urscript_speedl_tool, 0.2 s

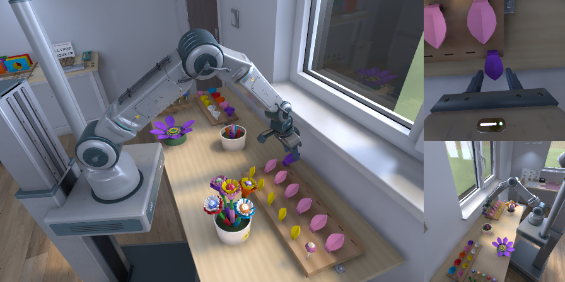R 251 655 780, 32 94 11, -34 0 94, 50. Base. Camera 704, -5 59 81, 100 9 0

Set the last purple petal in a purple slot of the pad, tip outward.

speedl(in_tool([0.001, -0.003, 0.035, 0.00, 0.00, 0.00]), a=5)
rq_move(138)
set_base([0.000, 0.000, 0.00])
